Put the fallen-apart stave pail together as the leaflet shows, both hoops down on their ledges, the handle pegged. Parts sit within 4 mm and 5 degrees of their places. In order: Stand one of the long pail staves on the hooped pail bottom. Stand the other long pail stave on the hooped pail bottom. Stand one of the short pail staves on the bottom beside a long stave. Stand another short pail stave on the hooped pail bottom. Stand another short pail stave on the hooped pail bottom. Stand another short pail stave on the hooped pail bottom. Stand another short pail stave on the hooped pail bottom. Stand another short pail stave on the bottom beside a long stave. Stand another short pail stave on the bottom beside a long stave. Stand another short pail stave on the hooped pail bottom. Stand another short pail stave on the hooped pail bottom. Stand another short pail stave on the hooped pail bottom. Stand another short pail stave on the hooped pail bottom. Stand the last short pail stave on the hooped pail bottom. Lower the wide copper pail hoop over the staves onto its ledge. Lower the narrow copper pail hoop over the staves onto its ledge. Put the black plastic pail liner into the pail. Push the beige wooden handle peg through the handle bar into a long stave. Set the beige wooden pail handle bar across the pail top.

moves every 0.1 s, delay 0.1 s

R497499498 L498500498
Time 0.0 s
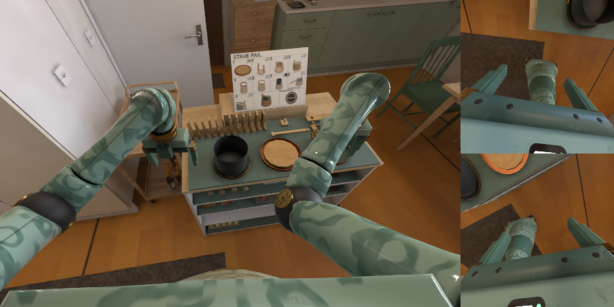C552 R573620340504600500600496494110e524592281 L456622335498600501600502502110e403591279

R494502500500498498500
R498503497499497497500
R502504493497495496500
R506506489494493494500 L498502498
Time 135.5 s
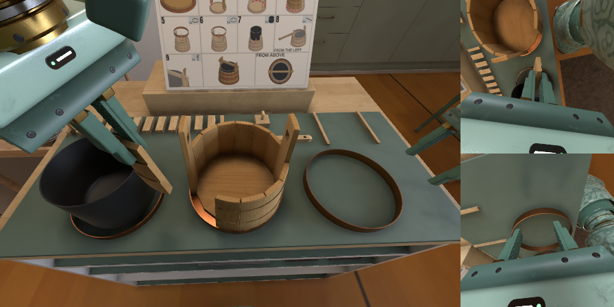C552 R595581305466594499503500400060e638536237 L473547284512599505453510412009e395500277

L527543495492508503500
L517537503493502502500
L510529506495500502500
L505516504
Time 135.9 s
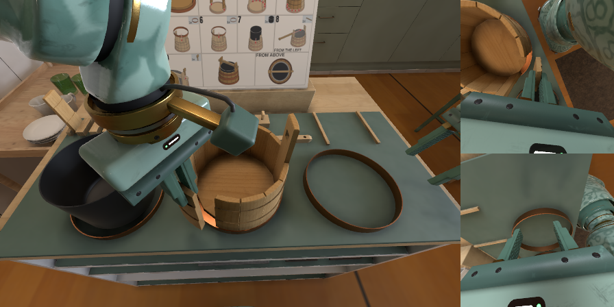C552 R595581305466594499503500400060e638536237 L485564281507600493440499420009e408507290

hold
L500500500
hold
L500500500
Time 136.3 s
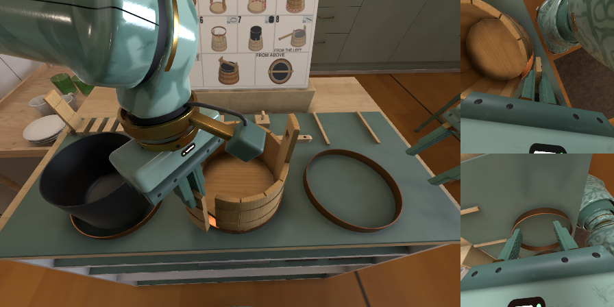C552 R595581305466594499503500400060e638536237 L486568282506599491440497420009e410510293

hold
L503501503
L507502509499501500500
L509503512
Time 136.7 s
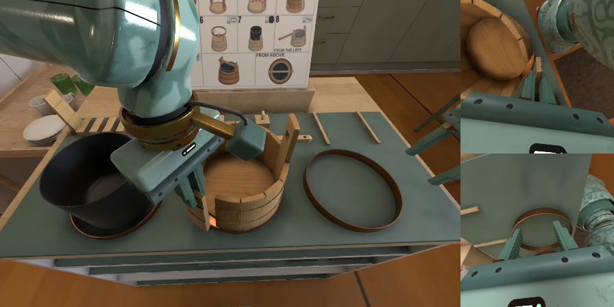C552 R595581305466594499503500400060e638536237 L486568282506599491440497420009e411510293

L507503509499500500500
L504503504
L502503501
L500504500
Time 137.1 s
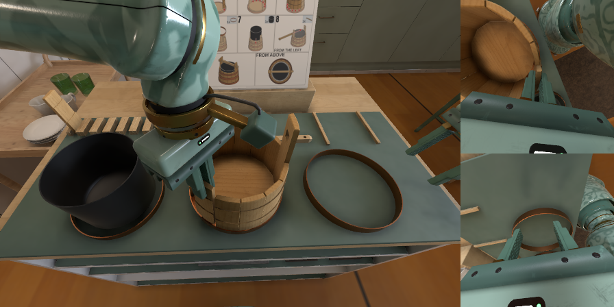C552 R595581305466594499503500400060e638536237 L490570286506599489440495421009e414512295

L500506500
L500508500
L500510499
L499509499
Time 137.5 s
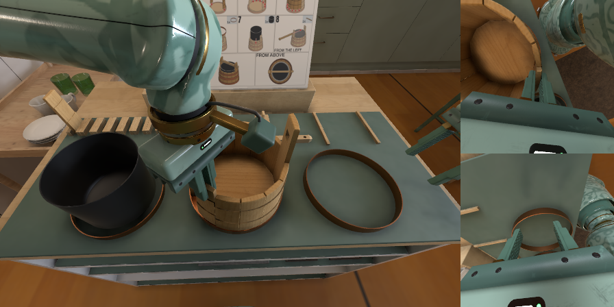C552 R595581305466594499503500400060e638536237 L490572287506599490440495420009e414514295

L499507499
L500504500
hold
hold
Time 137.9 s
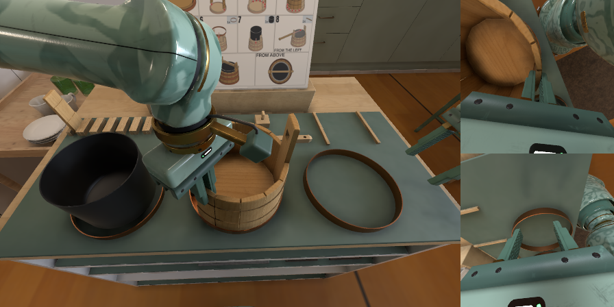C552 R595581305466594499503500400060e638536237 L490576287506599490439495421009e414516296

L500500500500500499515
hold
L500500499
hold
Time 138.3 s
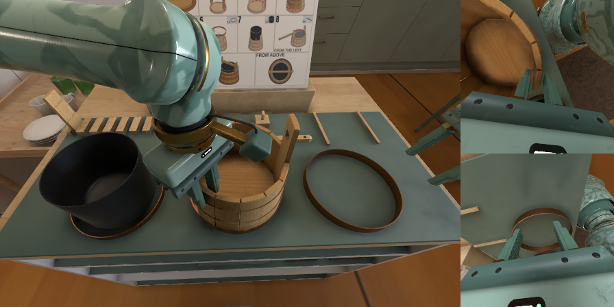C552 R595581305466594499503500400060e638536237 L490576287507599489439495421024e414516296

hold
L500495500
L500489500
L500481499
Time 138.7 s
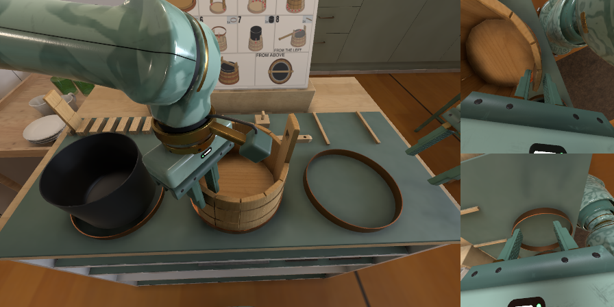C552 R595581305466594499503500400060e638536237 L490575287507599489439496421024e414516296

L499476499500499500500
L497474499500494501500
L493475498500488502500
L480484496499481502500
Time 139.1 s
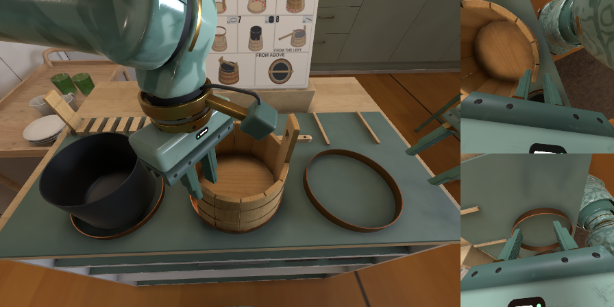C552 R595581305466594499503500400060e638536237 L489567287507599490441496420024e413509293

L465494495499474503500
L448499498499466504500
L438499502499460504500
L435500510499457504500
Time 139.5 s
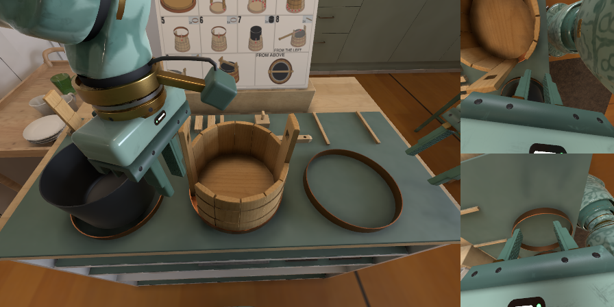C552 R595581305466594499503500400060e638536237 L479562285507599491469494405024e400504283

L436503518498456505500
L439505526498455505500
L442506532499455504500
L444507537499456504500
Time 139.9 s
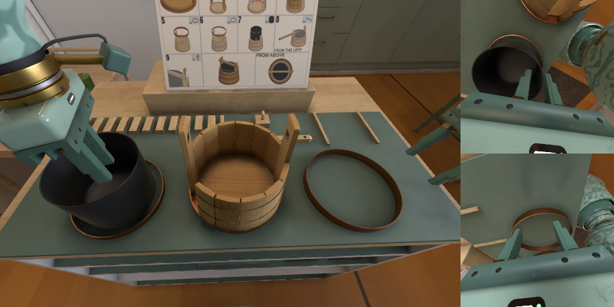C552 R595581305466594499503500400060e638536237 L449563293507600493539491408024e380507266

L445507541499456504500
L448504545500456504500e496501493
L451500548500456504500e501500502
L457496549500457504500e506501512
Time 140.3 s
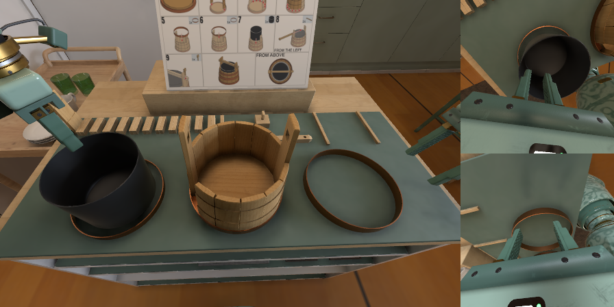C552 R595581305466594499503500400060e638536237 L429565307507600495582492444024e374511259

L461493550500461503500
L465490552501475502500
L466488554501489502500
L464489554
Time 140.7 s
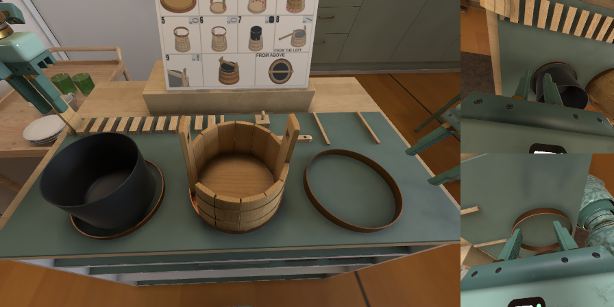C552 R595581305466594499503500400060e638536237 L411562330505600498600495500024e378510266

L460494551e526512537
L458503542
L461513530
L474519517e511520518
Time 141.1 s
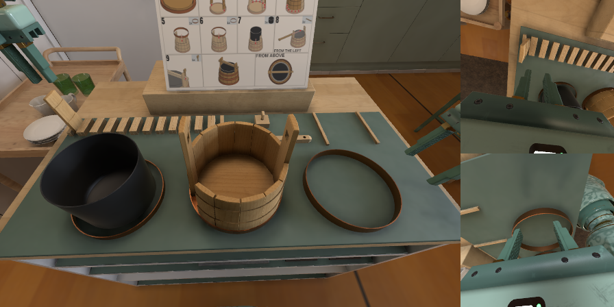C552 R595582305466594499503500400060e638536237 L397560349505600498600495503024e389514281

L488521508
L495514503
L498505501
hold
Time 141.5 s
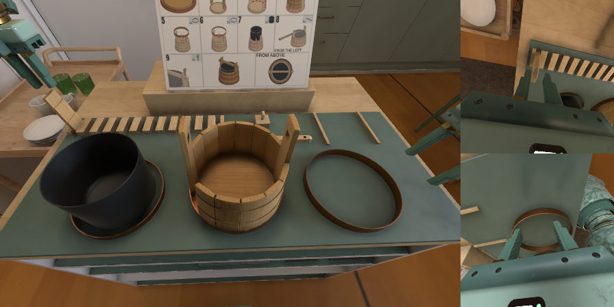C552 R595581305466594499503500400060e638536237 L388567356505600498600496503024e392521285

hold
L500506499
L500513499
L500518499
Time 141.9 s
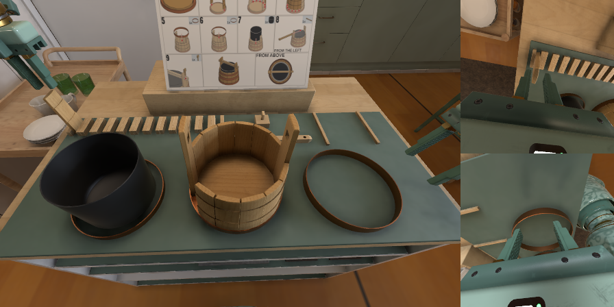C552 R595582305466594499503500400060e638536237 L387568356504600499600496503024e391521285

L501518499
L500513499
L500506499
L500501500
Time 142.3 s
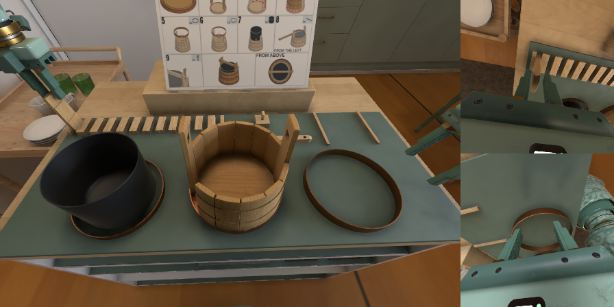C552 R595582305466594499503500400060e638536237 L388576356504600498600496503024e390524284

L500500500
hold
L500500499501500500476
L500499499
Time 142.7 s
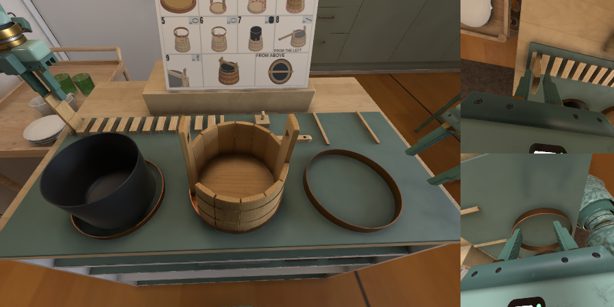C552 R595582305466594499503500400060e638536237 L388576356504600498600496503024e390525284

hold
hold
hold
hold
L500496500
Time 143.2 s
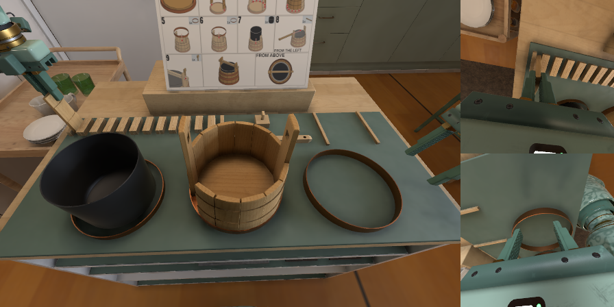C552 R595582305466594499503500400060e638536237 L388576356504600499600496503009e389525284

L500491500
L500484499
L501479499500501500500
L505477498500505500500
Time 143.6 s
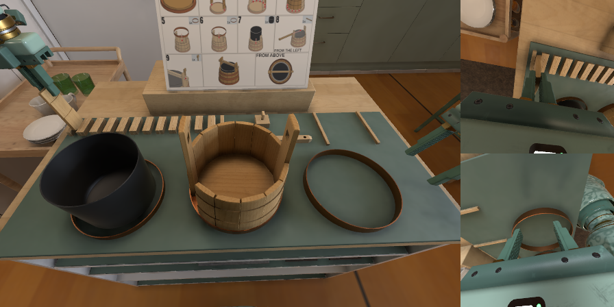C552 R595582305466594499503500400060e638536237 L388572356504600499600496502009e389523284

L512479497500511500500
L528484493500521500500
L543488490501530501500
L554491488501537501500
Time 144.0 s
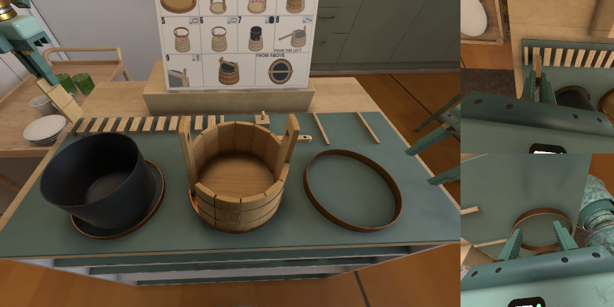C552 R595582305466594499503500400060e638536237 L396564354503600499598497480009e390519283

L559494486501541500500e502493500
L561496486500542500500e507495504
L561496485500542500500
L560497482500542500500
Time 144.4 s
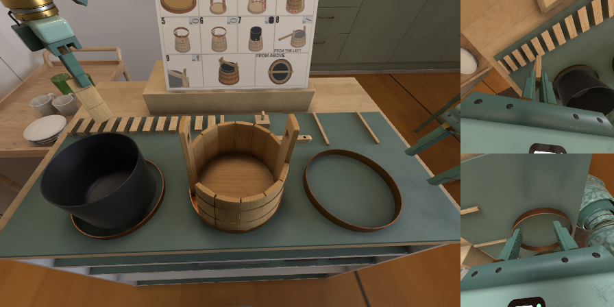C552 R595582305466594499503500400060e638536238 L420562349501600499570499429009e390517283

L560496479500542500500
L557495473500542500500
L554495468500542501500
L549495462499542501500
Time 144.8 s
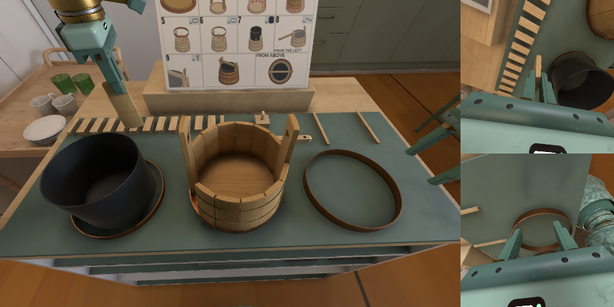C552 R595582305466594499503500400060e638536237 L444560339499600500517500401009e395517286

L544495456499542501500
L537495450498542500500
L531495445498542500500
L525495443498542501500
